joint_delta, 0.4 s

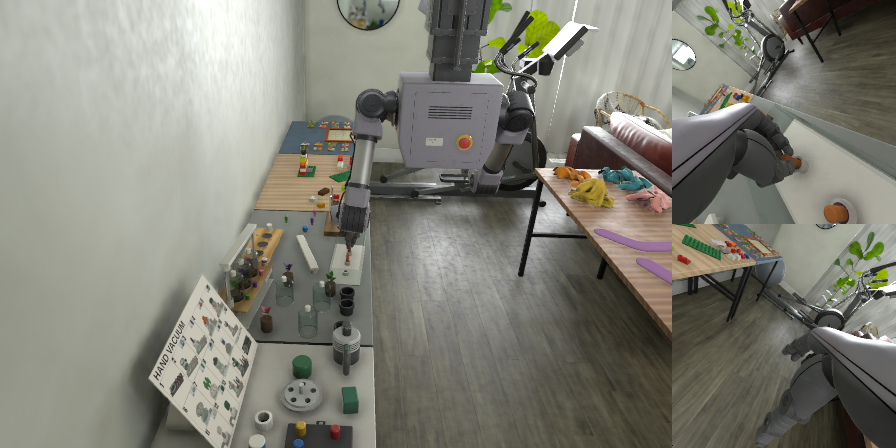R joints 23 -3 76 -3 -62 1, 620 -250 203, 0 0 -100, 100 0 0, 96, tips 15 -12 123, 26 105 124, 5 106 125, -16 106 122, -40 102 103. L joints -33 7 106 21 -35 -33, 267 282 52, 7 9 -99, -92 40 -3, 4, tips 15 -37 124, 21 -56 125, 5 -54 125, -12 -42 56, -28 -40 51. Torso joints 688. Base. Camera -1537 257 1092, 89 4 -46, 5 -100 1

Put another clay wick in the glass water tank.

L506497484505510491496t501488496i499507497m500506497r500500500l500500501
